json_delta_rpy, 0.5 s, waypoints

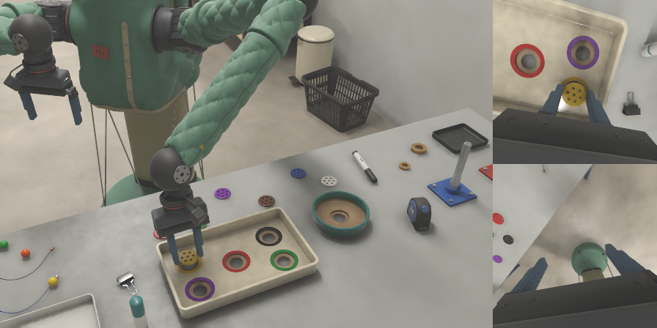R 638 73 228, 0 0 -100, 0 -100 0, 110. L 846 456 43, 21 15 -97, 58 -82 0, 44. Camera 1531 729 852, -78 -16 -61, -20 98 -1

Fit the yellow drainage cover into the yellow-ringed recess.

{"right": {"position": {"x": -0.3, "y": -0.1, "z": 0.2}, "rotation": {"roll": 0.0, "pitch": 0.1, "yaw": 0.1}}, "left": {"position": {"x": 0.0, "y": 0.2, "z": -15.6}, "rotation": {"roll": 0.0, "pitch": -0.1, "yaw": -0.1}, "grip": 0.35}}
